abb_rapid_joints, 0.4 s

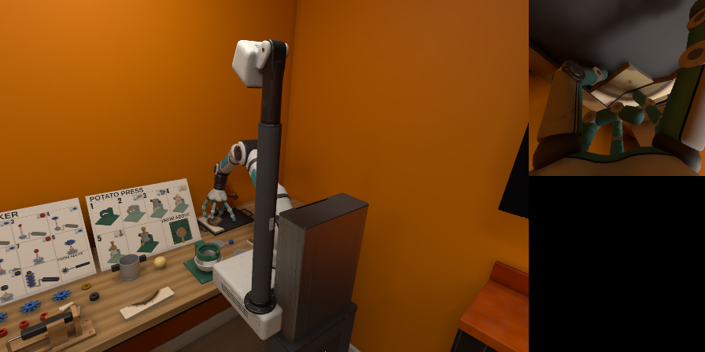R joints 12 52 71 14 63 -121, 697 -80 28, -6 23 -97, -21 95 23, 57, tips 0 -36 146, 112 -37 129, 21 29 148, -22 31 148, 20 6 93. Torso joints 671. Base. Camera -554 590 767, 74 -59 -34, -61 -79 5
MoveAbsJ [11.9,52.5,70.7,13.7,63.4,-121.2], vmax, fine, tool0;
g_MoveTo 57.5;
Set_thumb [0.0,-35.9,146.2];
Set_index [111.6,-36.5,129.3];
Set_middle [20.9,29.3,147.5];
Set_ring [-22.0,31.4,148.2];
Set_little [19.8,6.5,93.3];
Set_torso [671.2];
Set_base [0.0,0.0,0.0];

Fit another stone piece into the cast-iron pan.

g_MoveTo 72.0;
Set_thumb [0.0,-53.2,148.0];
Set_index [111.8,-36.6,129.1];
Set_middle [23.5,33.7,148.4];
Set_ring [-22.9,31.8,148.5];
Set_little [19.7,6.5,93.3];
